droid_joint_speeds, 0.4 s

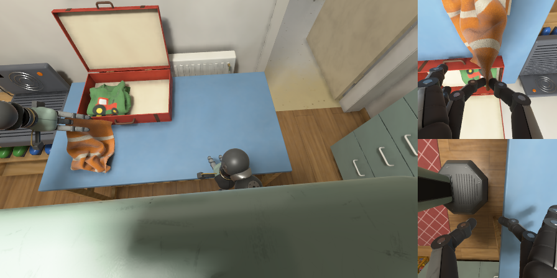R joints -23 6 -30 123 9 -96 16, 272 -58 82, -2 14 -99, 100 8 0, 40, tips 0 -30 145, 23 103 129, 0 28 147, -23 103 129. L joints 79 85 -102 104 -41 -14 4, 520 501 207, 45 0 -89, 14 99 7, 1, tips 0 11 145, 23 -78 145, 0 -8 147, -23 -78 145. Torso joints 819. Base. Head -5 64. Camera 114 -2 804, 44 -4 -90, -8 -100 0

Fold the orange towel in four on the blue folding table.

[0.00, 0.00, 0.00, 0.00, 0.00, 0.00, 0.00, 0.69, 0.000, 0.000, 0.000, 0.000, 0.000, 0.000, 0.000, 0.000, 0.000, 0.000, 0.000, 0.000, 0.07, 0.30, 0.15, 0.33, -0.08, -0.05, 0.10, 1.00, 0.000, 0.000, 0.000, 0.000, 0.000, 0.000, 0.000, 0.000, 0.000, 0.000, 0.000, 0.000, 0.000, 0.000, 0.000, 0.000, 0.00, 0.00]
